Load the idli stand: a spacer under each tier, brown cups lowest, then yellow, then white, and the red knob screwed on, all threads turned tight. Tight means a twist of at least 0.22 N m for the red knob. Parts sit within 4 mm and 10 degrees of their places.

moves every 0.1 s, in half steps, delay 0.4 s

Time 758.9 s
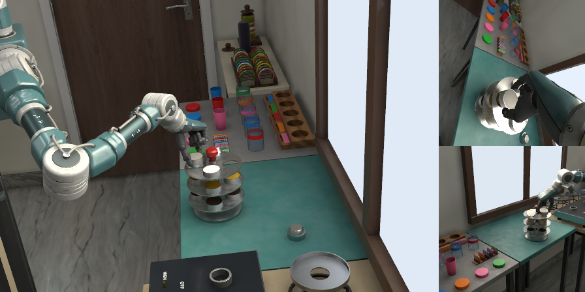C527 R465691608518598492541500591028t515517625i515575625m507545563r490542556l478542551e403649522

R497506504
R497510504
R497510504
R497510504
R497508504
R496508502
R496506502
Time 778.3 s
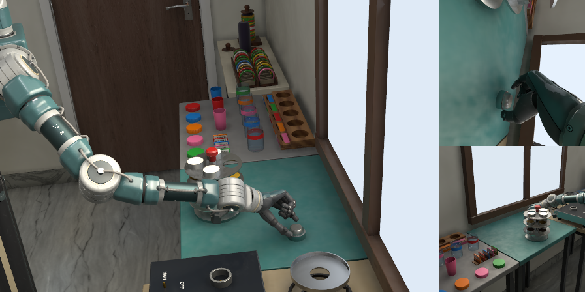C527 R528730569567571478531500595038t515510625i515584626m507543574r490540566l479539560e413669547

R500504500
R500502500
R499502498
hold
R498500501
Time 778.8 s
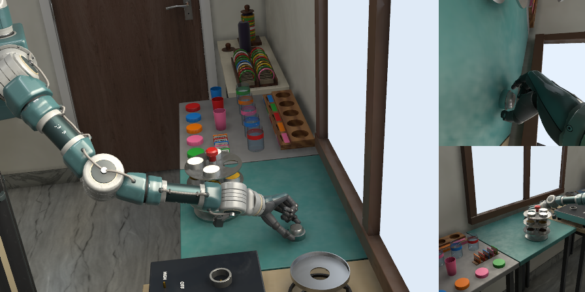C527 R529732569567571478531500595038t515510625i515584626m507543574r490540566l479539560e414670550

R496498502
Rt500504500i500496500
hold
Rt500504500i500496500
Rt500504500i500495500
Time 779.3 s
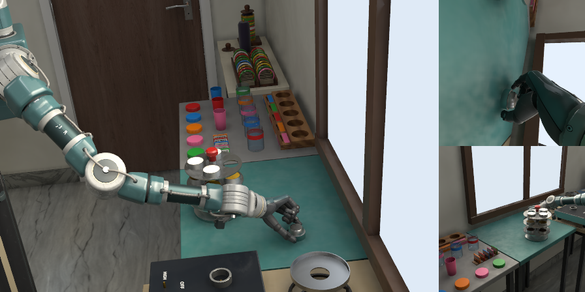C527 R530733568567571478531500595038t515510625i515584626m507543574r490540566l479539560e415670552

Ri500495500
Rt500503500i500494500
Rt500500499i500498500
Rt501506499i501494499m500500499r500500499l500500499
Rt501512498i502489498m500500497r500500497l501500497
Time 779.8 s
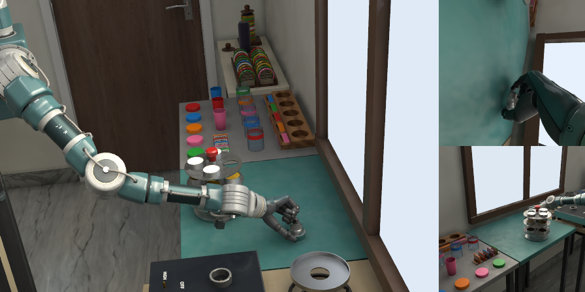C527 R530733568567571478531500595031t515515625i515579626m507543574r490540566l479539560e415670552

Rt501515498i502486497
Rm500500497r500500497
Rt501516498i501486498m500500497r500500497l501500497
Rm500500497
Rm500500497r500500497
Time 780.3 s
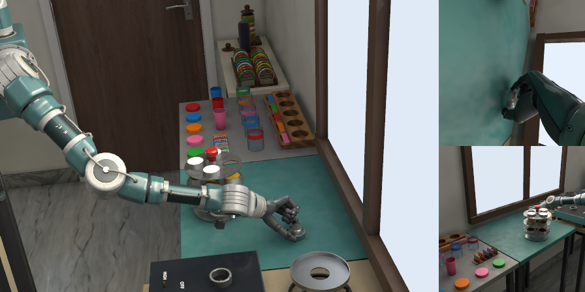C527 R530733568567571478531500595028t515516624i515575625m507543573r490540565l479539559e415670552

Ri502485497m500500497r500500497l500500498
hold
Rm500500497r499501498l500500498
R496494502
R496482500499500503500
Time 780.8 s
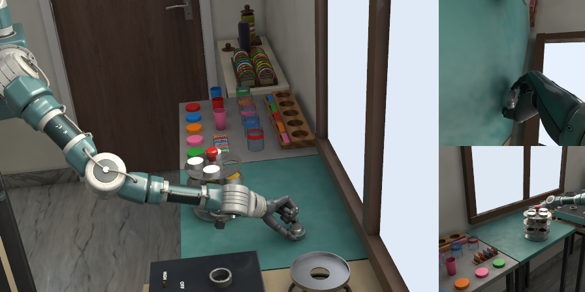C527 R530733568567571478531500595027t515517624i515575626m507543568r491540560l480539555e415670552

R490468498501498506500m500501499r500501499l500501499
R478452493503496514500
R460448489507492526500e497460447
R438450481512488539500m500501499r500501499l500501499
R419458475514482552500
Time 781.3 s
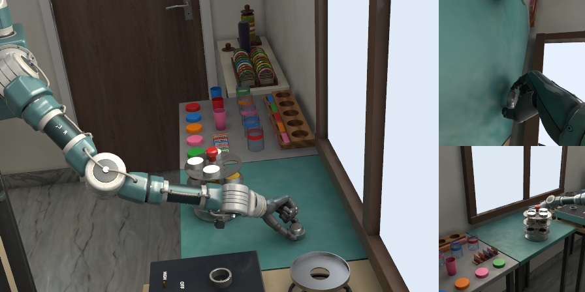C527 R530732569567571478531500595027t515517624i516575626m507543564r490541558l479539552e415670551

R405466478514480561500
R401472484511480564500
R398486495510480567500
R397494502509482565500
R396502509508484566500
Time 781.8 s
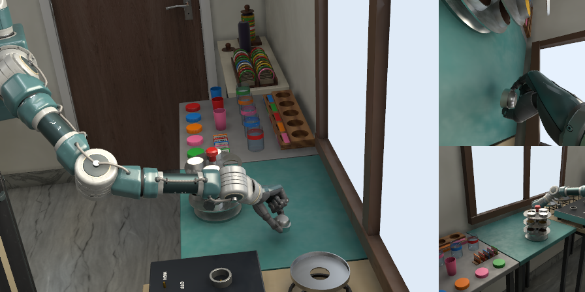C527 R518722565548587488523501597028t515517624i516575626m507545563r490542556l478541551e413660538

R396504512504486568500
R399504523504488568500
R403506535503492566500
R414512538500494561500
R426522536501496554500
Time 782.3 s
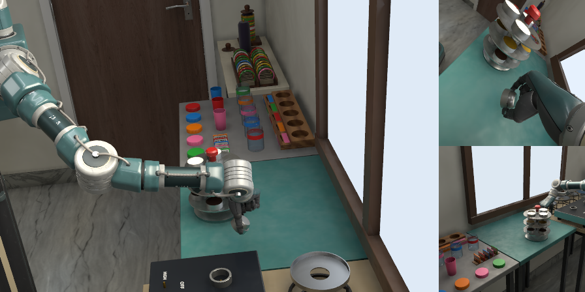C527 R492720564497600500507501600028t515517624i516575626m507545563r490542556l478541551e416655537

R449526527500498538500
R467528519500500522500
R482520509499500512500
hold
R496500502
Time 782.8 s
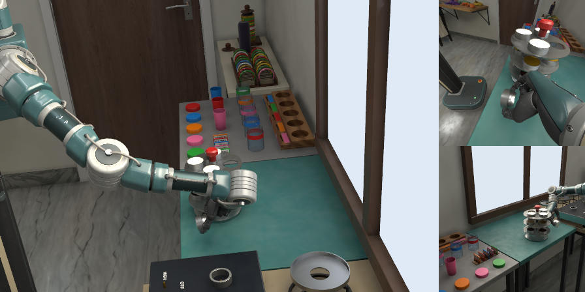C527 R468723571446584500500501600028t515517624i516575626m507545563r490542556l478541551e420659545

R496498502
hold
hold
hold
R496500502501500502500
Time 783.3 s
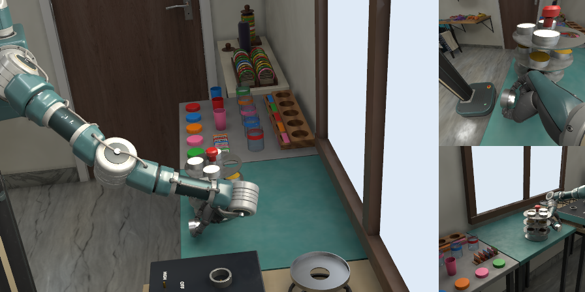C527 R464727573437578500500500600028t515517624i516575626m507545563r490542556l478541551e423661551

R498504501500500504500
R499508503499500507500
R498508501500500509500t502515497i501486497r500501499l500501500
R495506503
R493500504500500504500e530482552
R489498501e519486535
hold
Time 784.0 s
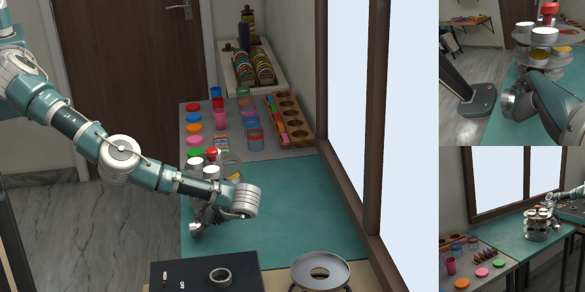C527 R464728573435576500500500600028t515517624i516575626m507545563r490542556l478541551e425660555

hold
hold
hold
hold
R495498503499498498500e487506480
